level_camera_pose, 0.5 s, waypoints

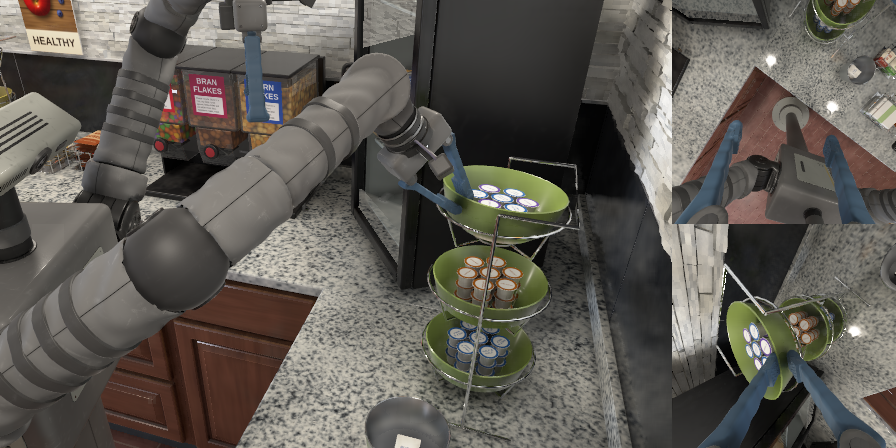R 191 393 765, 58 77 29, -67 64 -37, 11. L -131 273 881, 0 100 0, 17 0 -99, 124. Camera 810, 0 50 87, 100 0 0
R548598441558577529433564463011 L467568470500600500517500401124

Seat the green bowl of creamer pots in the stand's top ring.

R548600442557577528433563462002
